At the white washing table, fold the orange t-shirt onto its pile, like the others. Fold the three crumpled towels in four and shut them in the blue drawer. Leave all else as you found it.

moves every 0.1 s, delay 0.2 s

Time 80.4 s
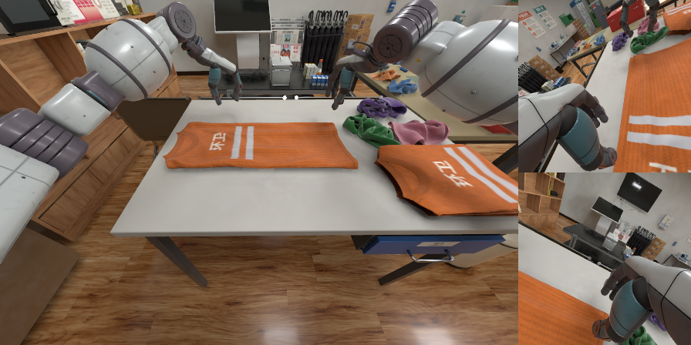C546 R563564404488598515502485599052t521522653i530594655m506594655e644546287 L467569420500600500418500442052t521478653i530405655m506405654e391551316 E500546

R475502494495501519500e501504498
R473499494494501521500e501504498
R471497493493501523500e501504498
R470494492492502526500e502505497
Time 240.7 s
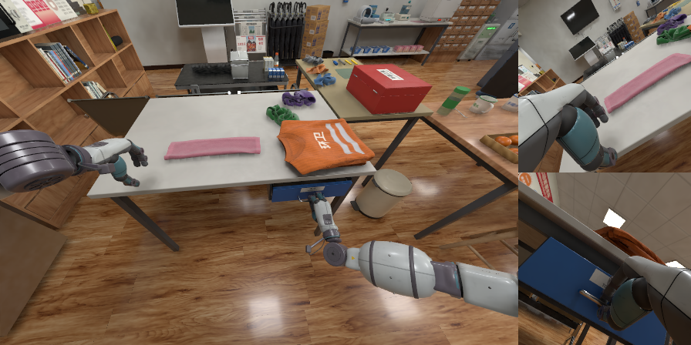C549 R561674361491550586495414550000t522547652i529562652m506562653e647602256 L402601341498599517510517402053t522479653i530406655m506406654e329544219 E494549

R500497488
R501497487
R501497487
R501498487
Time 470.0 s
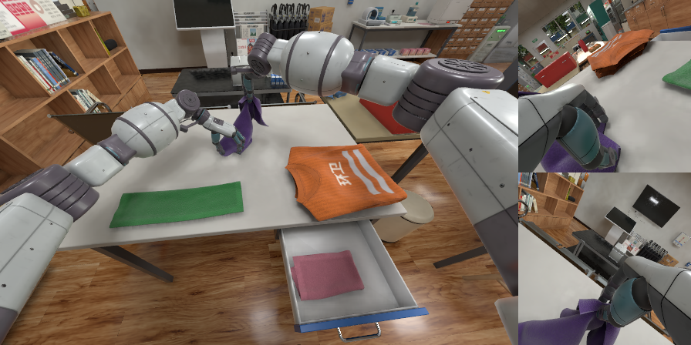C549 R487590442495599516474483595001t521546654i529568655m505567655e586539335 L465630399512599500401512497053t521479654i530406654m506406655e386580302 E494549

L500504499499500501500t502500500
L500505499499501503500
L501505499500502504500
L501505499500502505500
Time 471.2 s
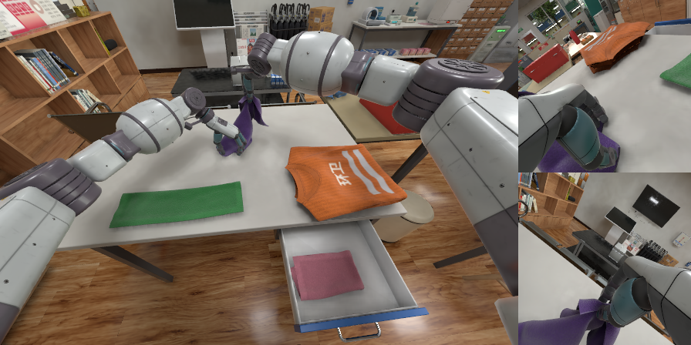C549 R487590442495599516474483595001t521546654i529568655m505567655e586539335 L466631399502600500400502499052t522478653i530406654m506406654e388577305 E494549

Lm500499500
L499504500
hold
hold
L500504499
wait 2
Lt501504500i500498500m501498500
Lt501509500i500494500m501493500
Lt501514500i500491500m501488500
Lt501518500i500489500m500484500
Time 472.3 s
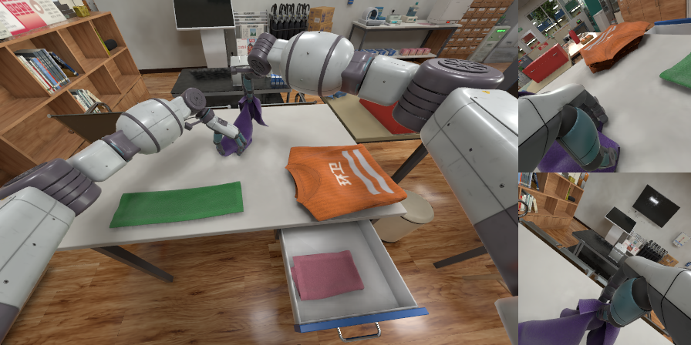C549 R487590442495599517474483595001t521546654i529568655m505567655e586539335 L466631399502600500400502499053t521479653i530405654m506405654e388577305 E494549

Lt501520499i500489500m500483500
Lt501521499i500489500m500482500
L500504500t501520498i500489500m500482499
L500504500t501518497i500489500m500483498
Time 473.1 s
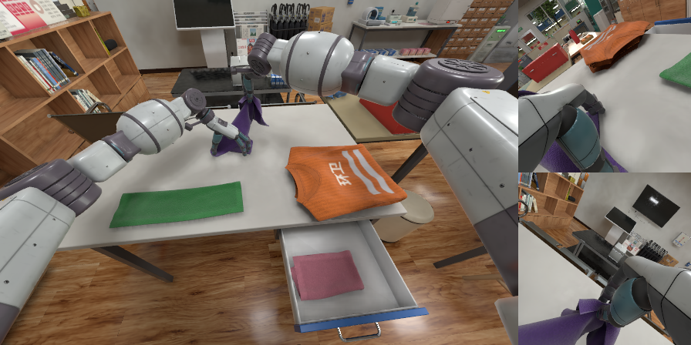C549 R487590442495599516474483595001t521546654i529568655m505567655e586539335 L466632399502600499400502499119t522519649i530377655m506366652e388577305 E494549

L500502500t500499500i500496499m500499501
L500503500t501495502m500503502
Lt502493503m500506502
Lt502490503m500508502
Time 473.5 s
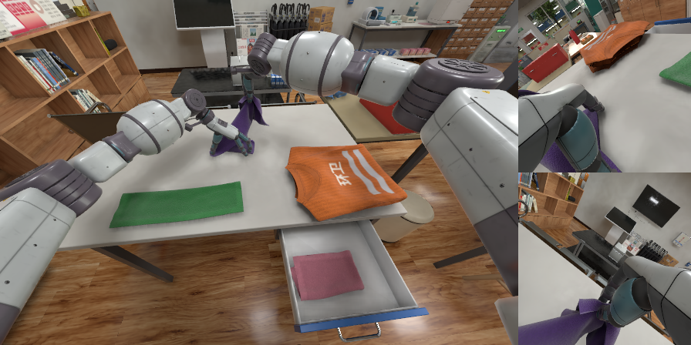C549 R487590442495599516474483595001t521546654i529568655m505567655e586539335 L466632399502600499400502499119t522524647i530373654m506357652e388578304 E494549

L500504500t501488504m500510502
Lt500486504m500510502
Lt500486504m500510501
L500504499t500485504m500509501
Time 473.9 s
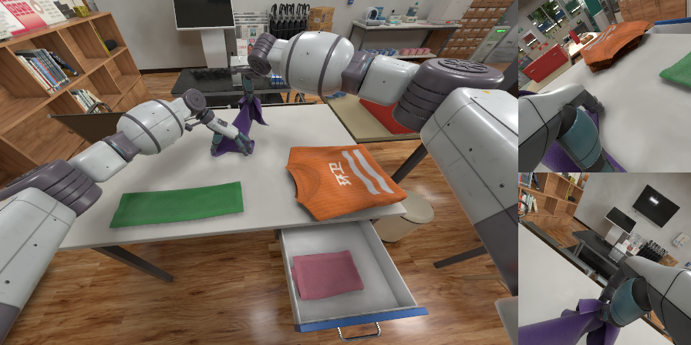C549 R487590442495599517474483595001t521546654i529568655m505567655e586539335 L466632399502600500400502499119t524518649i530372654m506363653e388578305 E494549

Lt500488503m500508501
L500505500t499491502
Lt499494501
L500505500t499496501
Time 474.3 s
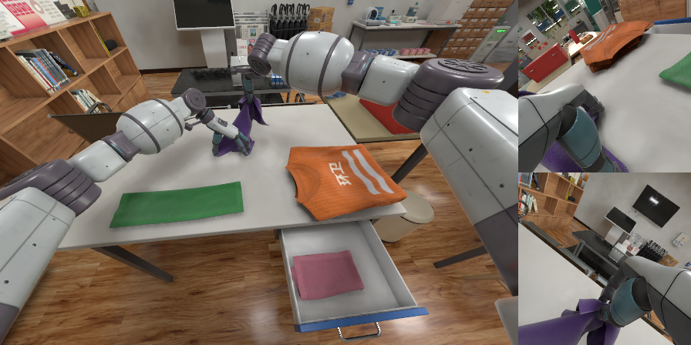C549 R487590442495599517474483595001t521546654i529568655m505567655e586539335 L465631399502600500400502499116t523509652i530372654m506372654e388577305 E494549

L500504500t499498500m499502501
Lt499499500m499501501
Lt499500499
Lm500500501
Lt499499500m500499500
Lt499499500
Lm500499500
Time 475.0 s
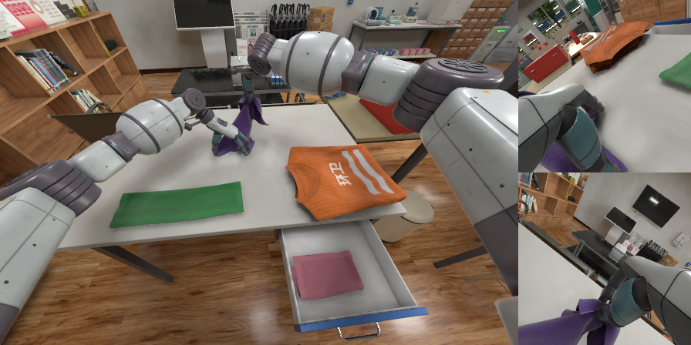C549 R487590442495599517474483595001t521546654i529568655m505567655e586539335 L466631399502600500400502499117t522509651i530372654m506372655e388578305 E494549

Lm500498500
hold
hold
hold
Lm500498499
hold
hold
Lm500499500
hold
hold
hold
Lm500501500
Lm500501500
Lm500501501
L500504500
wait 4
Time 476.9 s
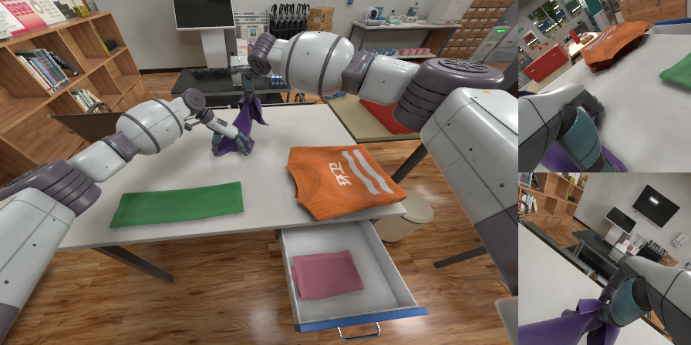C549 R487590442495599517474483595001t521546654i529568655m505567655e586539335 L466631399502600500400502499118t522509651i530372654m506369654e388578304 E494549

Lm500501500
hold
hold
Lm500502500
hold
hold
hold
Lm500502501
hold
Lt500499500
hold
hold
hold
hold
Lm501502500
hold
hold
hold
Lm500502501
hold
hold
hold
hold
hold
hold
Lt499499500
hold
hold
hold
hold
Lm499501500
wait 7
Lm500502500
hold
hold
hold
hold
hold
hold
Lm501501501
hold
hold
hold
hold
hold
hold
Lm500501500
hold
hold
hold
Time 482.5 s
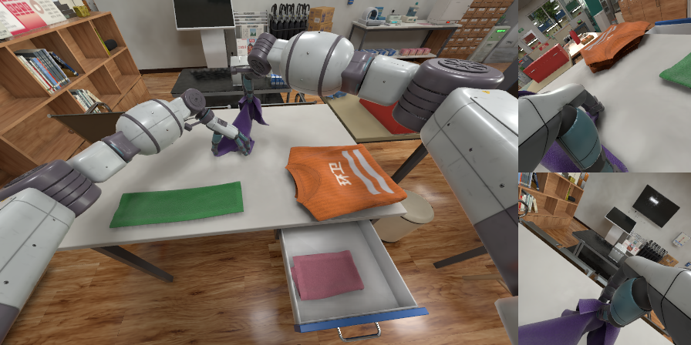C549 R487590442495599517474483595001t521546654i529568655m505567655e586539335 L465631399502600500400502499118t522509651i530372654m506370654e388578304 E494549

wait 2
L500503500500501500500t500499501
L500503499500502500500
L500504498500504500500
L500504497499505499500
L500503496499506499500m500501501
L500504496500507500500
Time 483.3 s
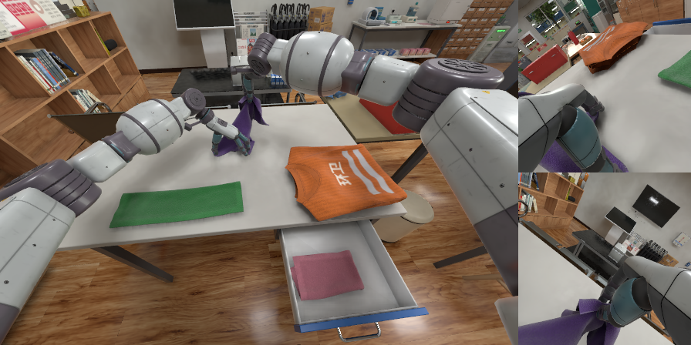C549 R487590442495599517474483595001t521546654i529568655m505567655e586539335 L466631399502600500400502502118t522509652i530372654m506370654e388578305 E494549

L499504496500508500500t500499500
L499503496499508500500
L499503496499508499500
L499504495499508500500
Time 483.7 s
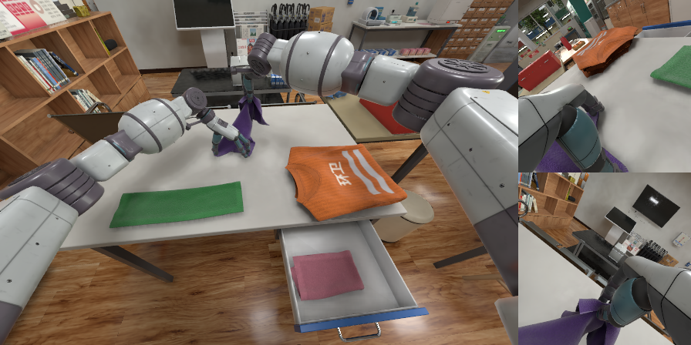C549 R487590442495599517474483595001t521546654i529568655m505567655e586539335 L466631397502600500401502511118t522510652i530372654m505370655e389578305 E494549

L499503495500508500500m500500499
L499503495500508500500
L499503496499508500500
L499503496499508500500
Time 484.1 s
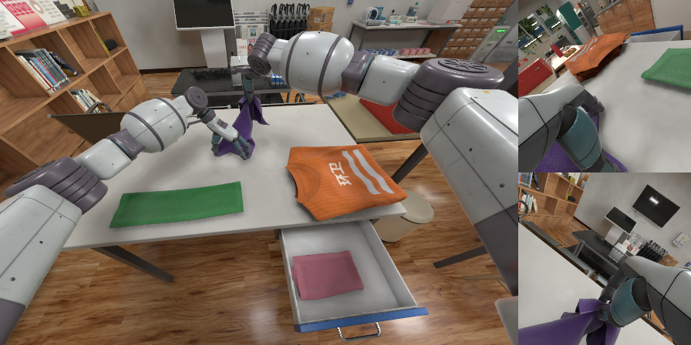C549 R487590442495599517474483595001t521546654i529568655m505567655e586539335 L465631395502600499402502521118t522509651i530372654m505370655e391577306 E494549

L499503496499507500500m501499500
L498503496500507500500t500499500
L498503497500505499500
L499503498499504499500
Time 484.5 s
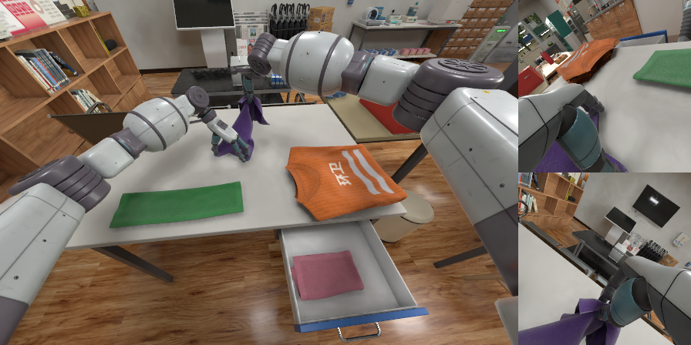C549 R487590442495599516474483595001t521546654i529568655m505567655e586539335 L465631394502600499405502531118t522510651i530372654m505370654e392577307 E494549

hold
Lm501500501
Lt501499500
hold
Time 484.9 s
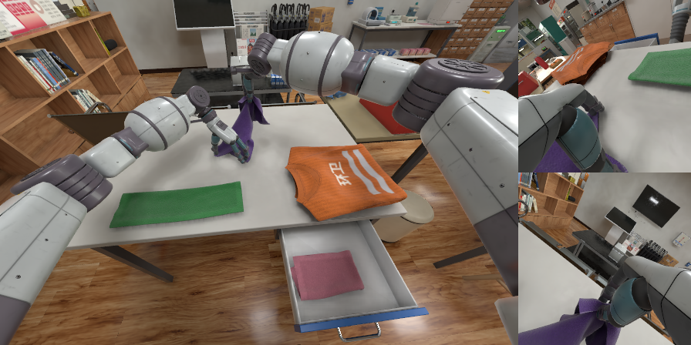C549 R487590442495599517474483595001t521546654i529568655m505567655e586539335 L465631393502600499407503536119t522510651i530372654m506369654e393577308 E494549

Lm500501500
hold
Lt501499501
hold
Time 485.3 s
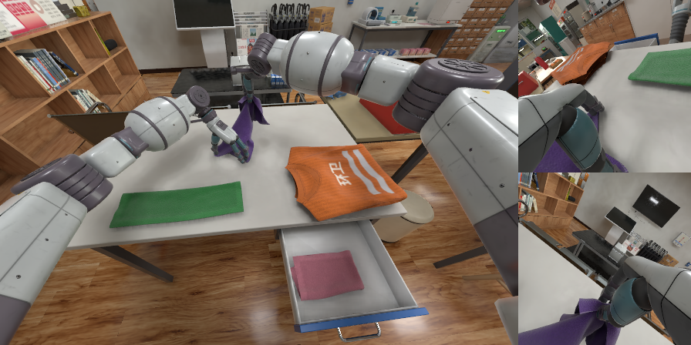C549 R487590442495599516474483595001t521546654i529568655m505567655e586539335 L465631393502600499407503536119t522510651i530372654m506369655e393577308 E494549

hold
hold
hold
Lm499500500
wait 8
Lm500501500
hold
hold
hold
L500500500500500500500
L499500500m501500501
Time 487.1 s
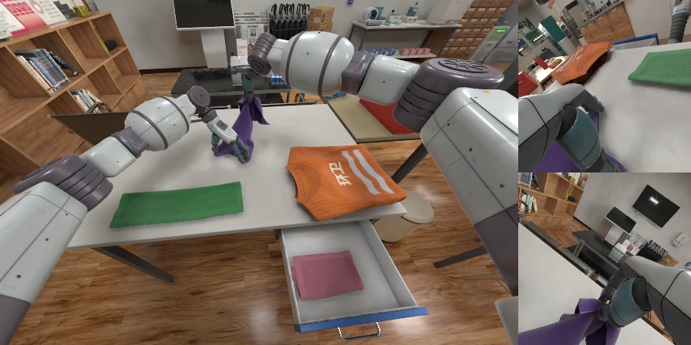C549 R487590442495599517474483595001t521546654i529568655m505567655e586539335 L465631393502600499407502536118t522510651i530372654m505370654e393577308 E494549

L499497500
L499494500500500500500
L500492500500500501500
L501492499t499503500m500500499
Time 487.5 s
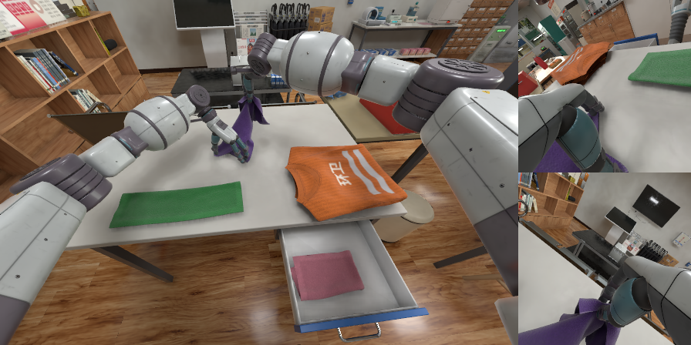C549 R487590442495599516474483595001t521546654i529568655m505567655e586539335 L465630392502600499407502536118t523509652i530372654m506370655e393577308 E494549

L501493499500500501500t499504500
L500495500t499504500
hold
hold
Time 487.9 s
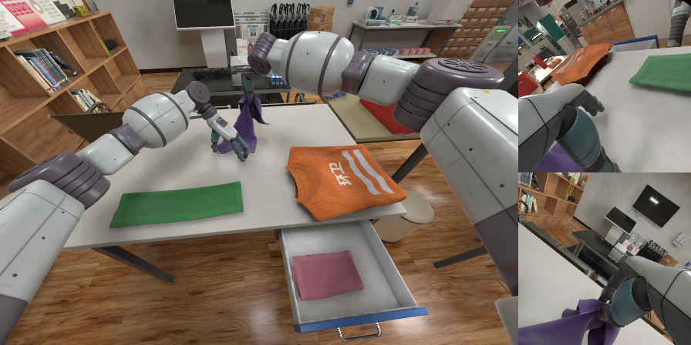C549 R487590442495599516474483595001t521546654i529568655m505567655e586539335 L465627392500600499407501537119t522512652i530372654m506370654e392575308 E494549

hold
hold
hold
hold
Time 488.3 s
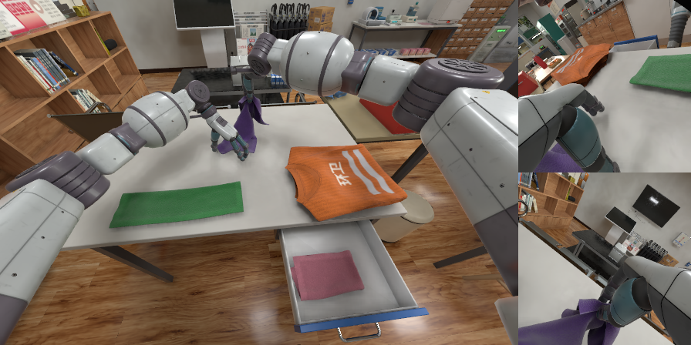C549 R487590442495599516474483595001t521546654i529568655m505567655e586539335 L465627392500600499407501536119t522514652i530372654m506370654e392575308 E494549

L501499500500498500500t499492501i500502500m499503500
L503499501500495500500t499488501i500506500m499506500
L505498501501491500500t500486501i500508500m500510500
L506497501501488500500t500488500i500508499m500511500
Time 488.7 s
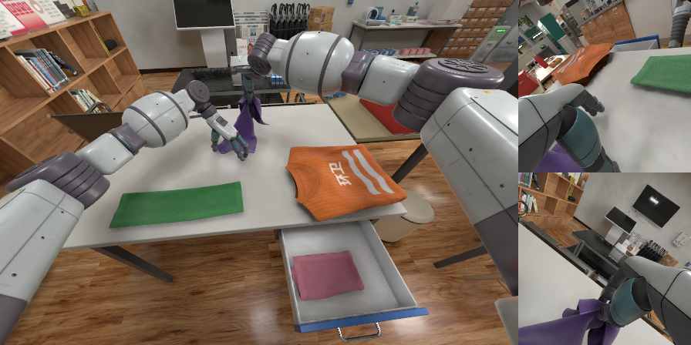C549 R487590442495599516474483595001t521546654i529568655m505567655e586539335 L465627392500600499406501535116t522510652i530375655m506371654e392575308 E494549

L508495501500485500500t500489500i500508499m500511500
L509495502500484500500t500489500i500509500m500511500
L509496503500483500500t500489500i500510500m500511500e489499493
L508496503501482499500t500489500i500511500m500511500
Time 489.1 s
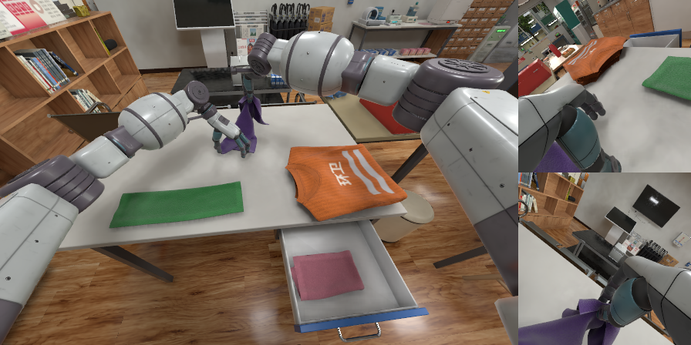C549 R487590442495599516474483595001t521546654i529568655m505567655e587539335 L468626393500600499402500517088t521494653i530386654m506385654e390576306 E494549

L508496503501482499500t500489500i500511500m500511500
L508497502500482500500t500497500i500511500m500511500
L508498502500482500500t500498500i500505500m500505500
L508498502501483500500t500499500i500505500m500505500
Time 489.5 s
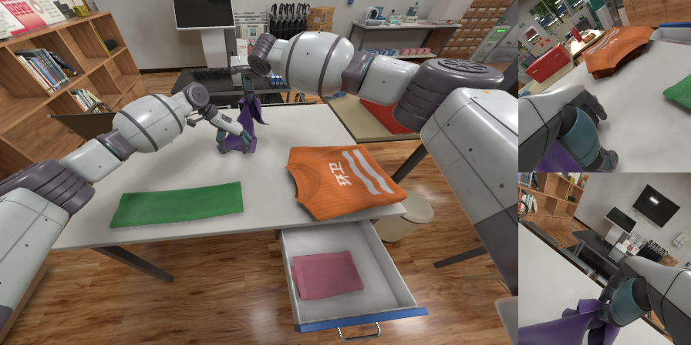C549 R487590442495599516474483595001t521546654i529568655m505567655e586539335 L471624395500600500400500492062t521481653i529399655m506398654e385576303 E494549

L508499502501483500500t500498500m500503500
L507498503501483500500t500499500m500501500e492497496
L507499503500482499500t500492500i500506500m500503500e492497496
L506499503500482499500t500498500i501500500m500501500
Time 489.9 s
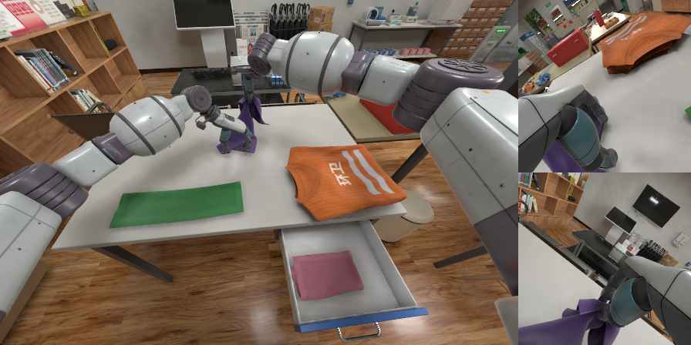C549 R487590442495599516474483595001t521546654i529568655m505567655e586539335 L474623395500600500405500468055t522480653i529405655m506405654e382577301 E494549

L506500502500482500500t500496500i500503500m500502500
L506500503501483500500t500503500i500497500m500499500
L506500503501483500500t500502500
L506501503501482500500i500498500m500499500
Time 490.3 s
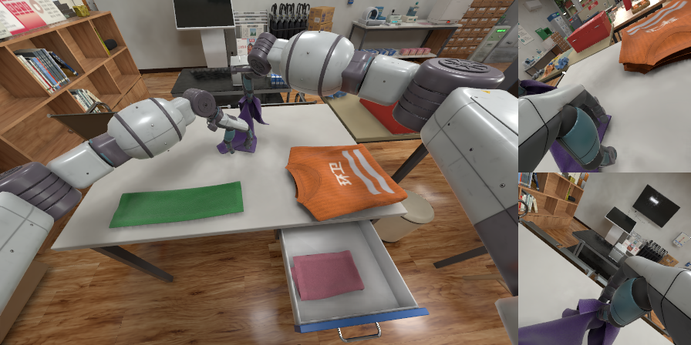C549 R487590442495599516474483595001t521546654i529568655m505567655e586539335 L477623397500600500416500445049t522476653i530408655m506406654e380575300 E494549

L505501503500482500500
L505501503500482500500
L505501503500483500500e503500502
L505502503501483500500
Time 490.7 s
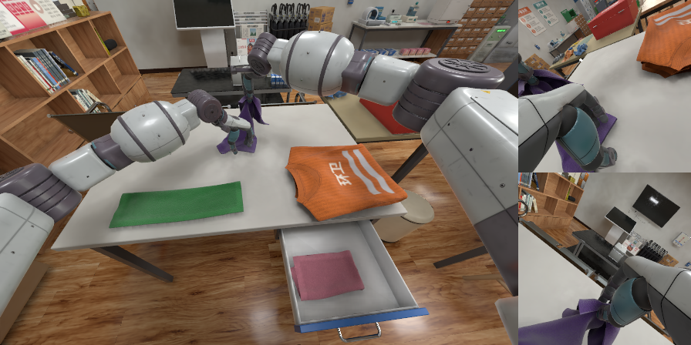C549 R487590442495599516474483595001t521546654i529568655m505567655e586539335 L479623398500600500433500426052t521478653i530406655m506405654e380576300 E494549

L505502504501482500500
L505502503500482501500
L505502504500482501500
L504502504500483500500
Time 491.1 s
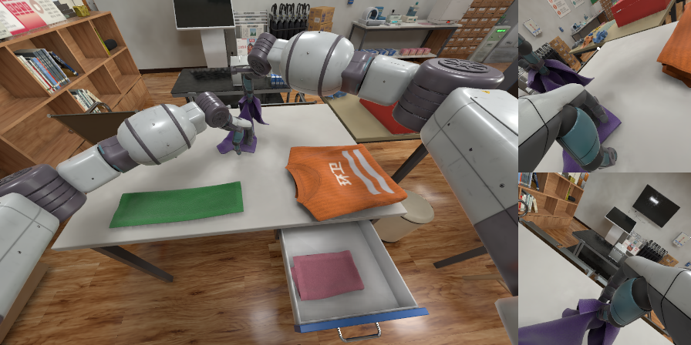C549 R487590442495599516474483595001t521546654i529568655m505567655e586539335 L481624399501600500453501412052t521478653i530406655m506405654e382577300 E494549

L504503503500484500500
L503502502501486501500
L502502502501490501500e507501504
L501502502500493501500
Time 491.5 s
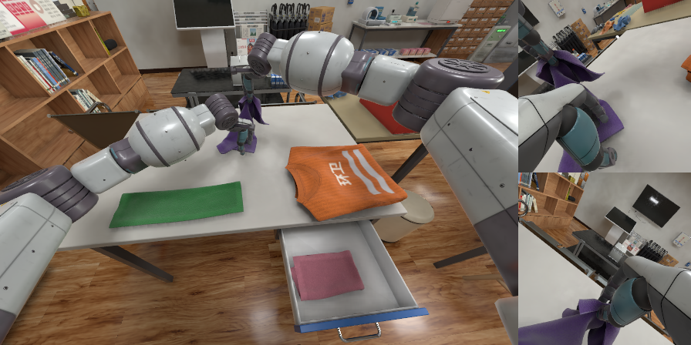C549 R487590442495599516474483595001t521546654i529568655m505567655e586539335 L483625401501600500475500403052t521478653i530406655m506405654e386580302 E494549

L501501501500496500500
hold
L500500500
hold
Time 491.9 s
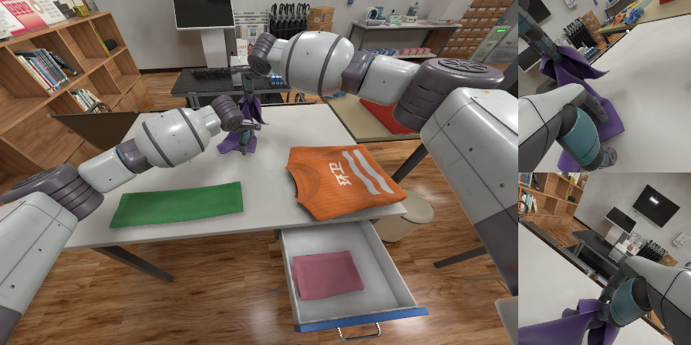C549 R487590442495599516474483595001t521546654i529568655m505567655e586539335 L483625401500600500484500401052t521478653i530406655m506405654e388580303 E494549

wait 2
L500500501500502500500t500498500i500502500m500503500
L501500502500504500500t500496500i500503500m500501500
L501500503500507500500t500499500i500501500
L502500504500510500500t500499500i500501500m500501500
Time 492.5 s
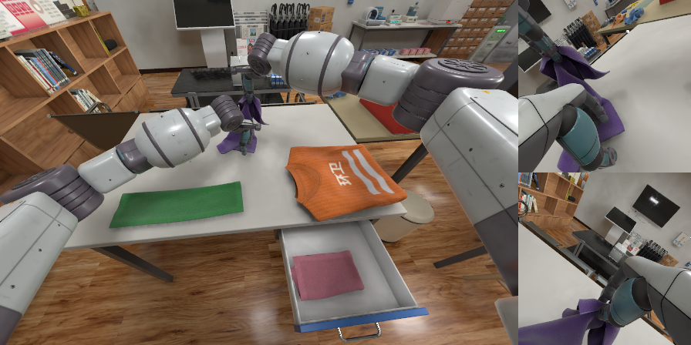C549 R487590442495599516474483595001t521546654i529568655m505567655e586539335 L483625402500600500483500401052t521478653i530406655m506406654e388580303 E494549

L501500506500512500500
L502500507500513500500
L502501507500514500500
L502501507500514500500
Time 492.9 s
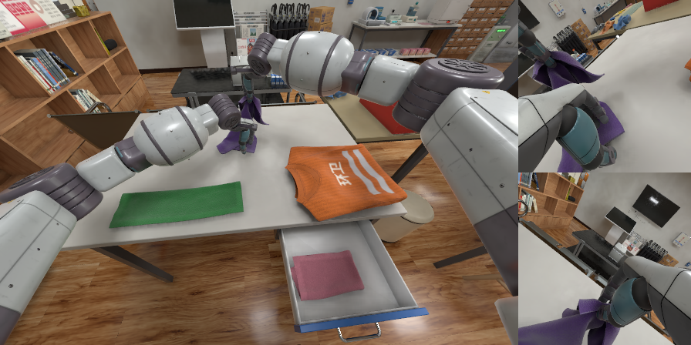C549 R487590442495599516474483595001t521546654i529568655m505567655e586539335 L484625403500600500471500404048t521476653i530408655m506407654e388579304 E494549

L502501506500514500500e501494503
L502501506500514499500e501493504
L501502506500514499500
L501503507500513500500
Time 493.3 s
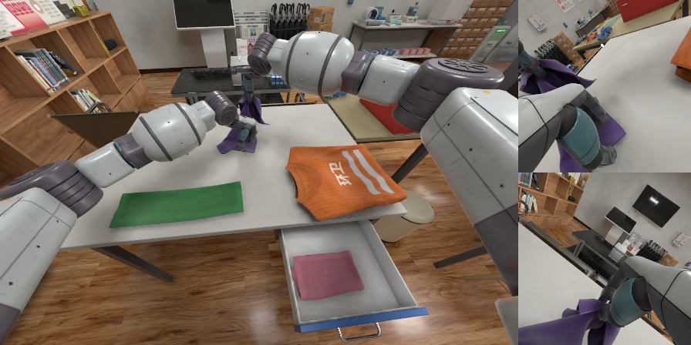C549 R487590442495599516474483595001t521546654i529568655m505567655e586539335 L485626406499600500452500412048t521476653i530408655m506408654e389578305 E494549

L501505506500512500500
L501507505499511500500
L500508503499508500500
L501505503500506499500
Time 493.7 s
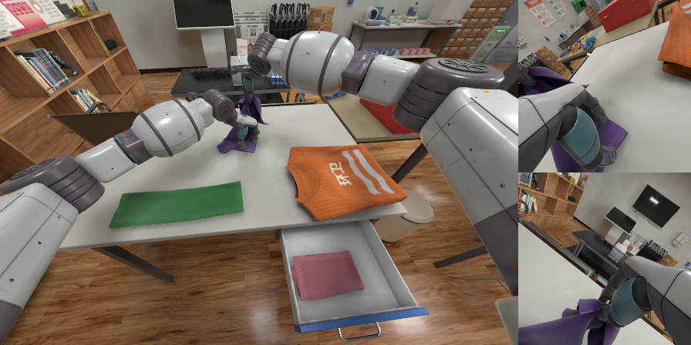C549 R487590442495599516474483595001t521546654i529568655m505567655e586539335 L485627409499600500437500423048t521476653i530408655m506408654e390576306 E494549

hold
hold
hold
hold
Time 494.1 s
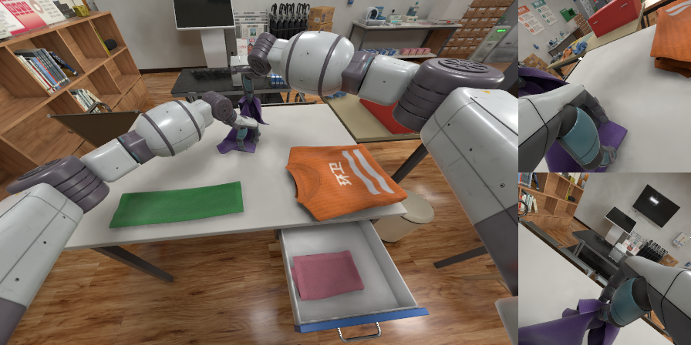C549 R487590442495599516474483595001t521546654i529568655m505567655e586539335 L485629410500600500430500429048t521476653i530408655m506408654e392577307 E494549

L499501501500502501500
L499501502500503501500
L499501502500504500500
L499501502500504500500
L499502503500504500500
